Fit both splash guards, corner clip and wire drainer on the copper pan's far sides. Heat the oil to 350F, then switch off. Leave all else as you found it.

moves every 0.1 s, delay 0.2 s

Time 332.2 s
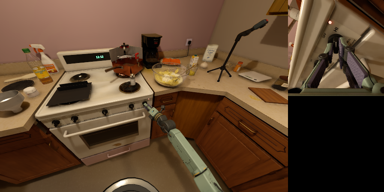C539 R506638385449513585548587515012e570636249

hold
hold
hold
hold
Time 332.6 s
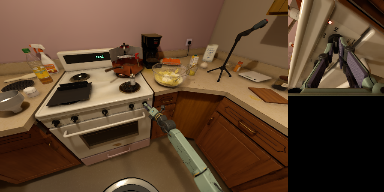C539 R506638385449513585548587515012e570636249

hold
hold
hold
hold
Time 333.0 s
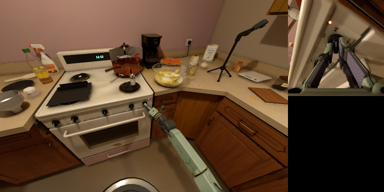C539 R506638385449513585548587515012e570636249

hold
hold
hold
hold
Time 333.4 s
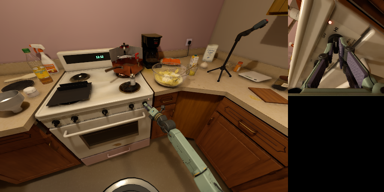C539 R506638385449513585548587515012e570636249

hold
hold
hold
hold
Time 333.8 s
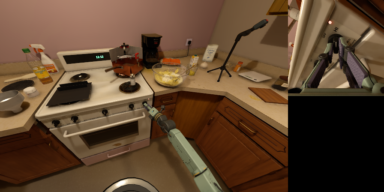C539 R506638385449513585548587515012e570636249

hold
hold
hold
hold
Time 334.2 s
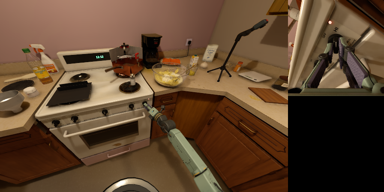C539 R506638385449513585548587515012e570636249

hold
hold
hold
hold
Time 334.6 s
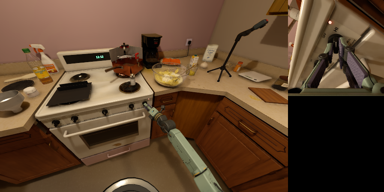C539 R506638385449513585548587515012e570636249

hold
hold
hold
hold
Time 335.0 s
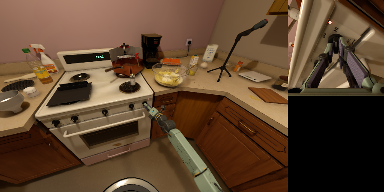C539 R506638385449513585548587515012e570636249

hold
hold
hold
hold
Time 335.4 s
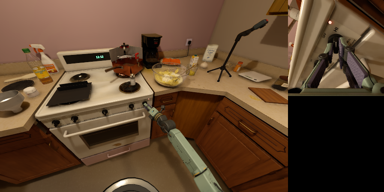C539 R506638385449513585548587515012e570636249

hold
hold
hold
hold
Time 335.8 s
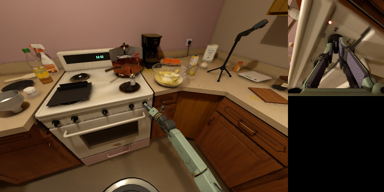C539 R506638385449513585548587515012e570636249

hold
hold
hold
hold
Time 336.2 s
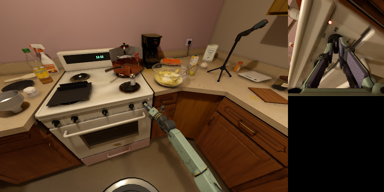C539 R506638385449513585548587515012e570636249

hold
hold
hold
hold
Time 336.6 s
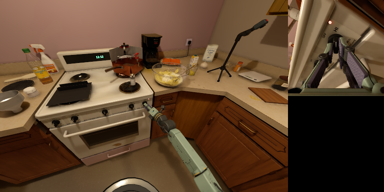C539 R506638385449513585548587515012e570636249

hold
hold
hold
hold
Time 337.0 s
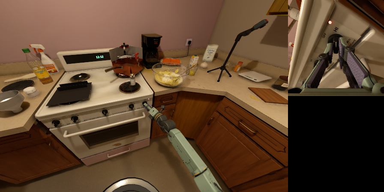C539 R506638385449513585548587515012e570636249

hold
hold
hold
hold
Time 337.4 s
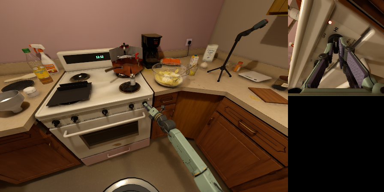C539 R506638385449513585548587515012e570636249

hold
hold
hold
hold
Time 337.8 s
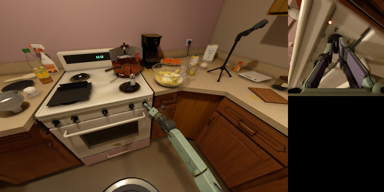C539 R506638385449513585548587515012e570636249

hold
hold
hold
hold
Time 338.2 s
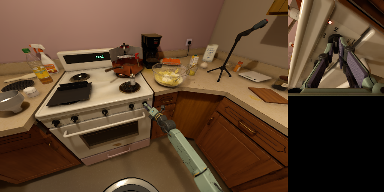C539 R506638385449513585548587515012e570636249

hold
hold
hold
hold
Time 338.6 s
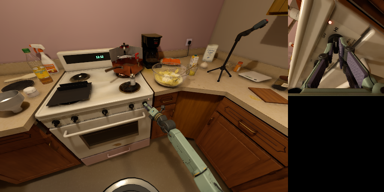C539 R506638385449513585548587515012e570636249

hold
hold
hold
hold
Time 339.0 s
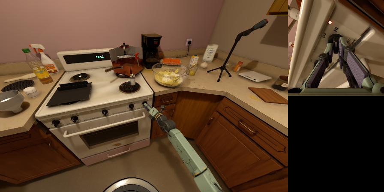C539 R506638385449513585548587515012e570636249

hold
hold
hold
hold
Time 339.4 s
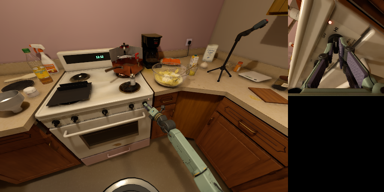C539 R506638385449513585548587515012e570636249

hold
hold
hold
hold
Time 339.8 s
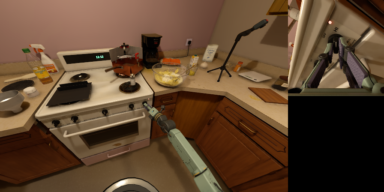C539 R506638385449513585548587515012e570636249

hold
hold
hold
hold
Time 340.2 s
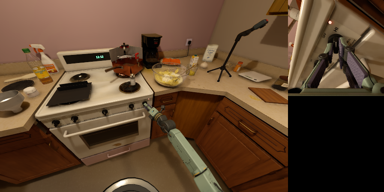C539 R506638385449513585548587515012e570636249

hold
hold
hold
hold
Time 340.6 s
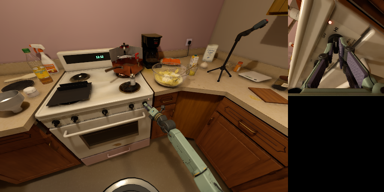C539 R506638385449513585548587515012e570636249

hold
hold
hold
hold
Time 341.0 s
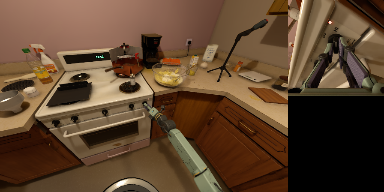C539 R506638385449513585548587515012e570636249

hold
hold
hold
hold
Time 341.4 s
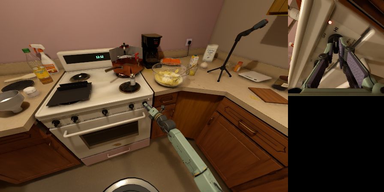C539 R506638385449513585548587515012e570636249

hold
hold
hold
hold
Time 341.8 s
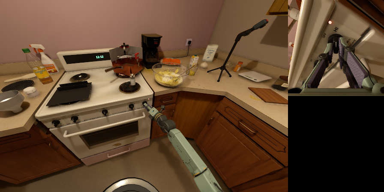C539 R506638385449513585548587515012e570636249

hold
hold
hold
hold
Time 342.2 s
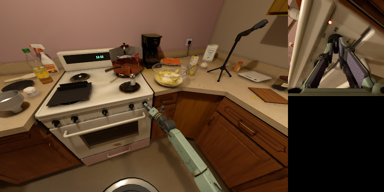C539 R506638385449513585548587515012e570636249

hold
hold
hold
hold
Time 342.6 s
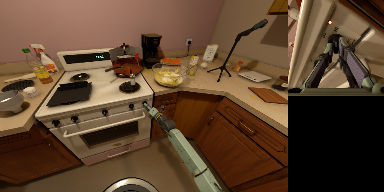C539 R506638385449513585548587515012e570636249

hold
hold
hold
hold
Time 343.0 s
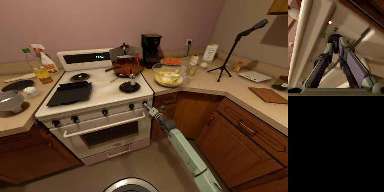C539 R506638385449513585548587515012e570636249

hold
hold
hold
hold
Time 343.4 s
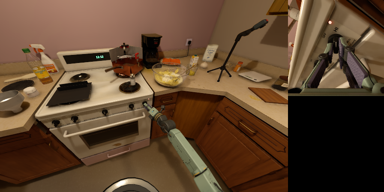C539 R506638385449513585548587515012e570636249

hold
hold
hold
hold
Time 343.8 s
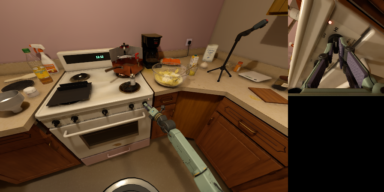C539 R506638385449513585548587515012e570636249

hold
hold
hold
hold
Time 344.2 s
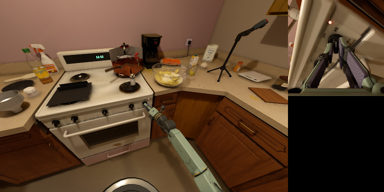C539 R506638385449513585548587515012e570636249

hold
hold
hold
hold
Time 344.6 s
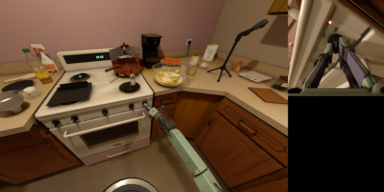C539 R506638385449513585548587515012e570636249

hold
hold
hold
hold
